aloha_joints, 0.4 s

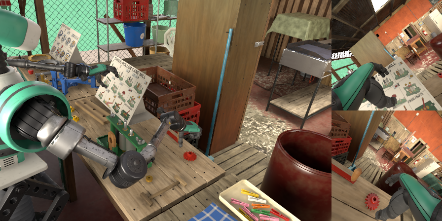R joints 43 43 -38 82 23 -56 43, 646 -330 111, 20 -4 -98, 95 -23 20, 82, tips 15 -1 125, 24 95 126, 6 95 126, -10 40 66, -21 39 60. L joints 68 63 -76 114 6 -36 76, 600 172 253, 60 -16 -78, -76 19 -62, 66, tips 15 -7 125, 23 -87 126, 6 -87 125, -10 -40 66, -22 -39 60. Torso joints 309. Base. Camera -241 -866 840, 69 53 -49, 65 -76 8
[1.183, 1.099, -1.322, 1.984, 0.100, -0.634, 1.331, 0.68, 0.015, -0.007, 0.125, 0.023, -0.087, 0.126, 0.006, -0.087, 0.125, -0.010, -0.040, 0.066, -0.022, -0.039, 0.060, 0.744, 0.743, -0.663, 1.429, 0.401, -0.979, 0.749, 0.85, 0.015, -0.001, 0.125, 0.024, 0.095, 0.126, 0.006, 0.095, 0.126, -0.010, 0.040, 0.066, -0.021, 0.039, 0.060, 0.309, 0.000, 0.000, 0.000]

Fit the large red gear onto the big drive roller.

[1.183, 1.100, -1.322, 1.987, 0.100, -0.636, 1.331, 0.69, 0.015, -0.007, 0.125, 0.023, -0.088, 0.126, 0.006, -0.088, 0.126, -0.010, -0.040, 0.066, -0.021, -0.039, 0.060, 0.914, 0.585, -0.713, 1.021, 0.578, -0.984, 0.488, 0.85, 0.015, -0.001, 0.125, 0.024, 0.095, 0.126, 0.006, 0.096, 0.125, -0.009, 0.040, 0.066, -0.021, 0.039, 0.060, 0.309, 0.000, 0.000, 0.000]
